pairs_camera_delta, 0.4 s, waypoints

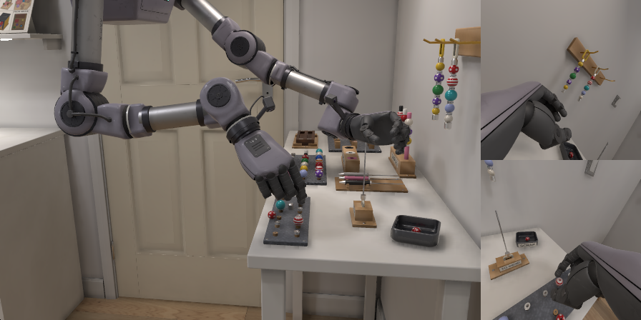R 95 68 829, 38 84 39, 40 23 -89, 10, tips 15 29 125, 22 64 125, 5 43 74, -11 40 66, -27 37 59. L 301 -49 935, -16 44 -89, -92 25 29, 21, tips 15 -29 125, 22 -65 126, 5 -65 125, -12 -65 122, -32 -65 109. Base. Camera 338, -2 -97 -25

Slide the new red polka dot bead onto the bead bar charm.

R: position x=-58 y=+4 z=+20 rotation rx=+4.3 ry=+17.2 rz=+2.8 grip=+1 thumb thumb_x=+0 thumb_y=+1 thumb_z=+0 index index_x=+0 index_y=+0 index_z=+0 middle middle_x=+0 middle_y=+0 middle_z=+0 ring ring_x=+0 ring_y=+0 ring_z=+0 little little_x=+0 little_y=+0 little_z=-1 | L: position x=+0 y=+0 z=+0 grip=-1 thumb thumb_x=+0 thumb_y=-1 thumb_z=+0 index index_x=+0 index_y=+0 index_z=+0 middle middle_x=+0 middle_y=+0 middle_z=+0 ring ring_x=+0 ring_y=+0 ring_z=+0 little little_x=+0 little_y=+0 little_z=+0 | base forward=+0 left=+0 turn_left=+0.0
